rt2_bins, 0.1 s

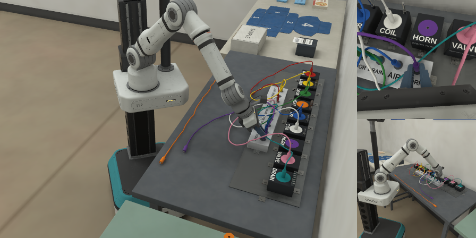R 612 383 70, 20 57 -79, 95 -33 0, 12. Base. Camera 1651 -252 994, -78 21 -59, 26 96 0

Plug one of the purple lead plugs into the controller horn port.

0 127 128 129 134 127 128 254 128 128 128
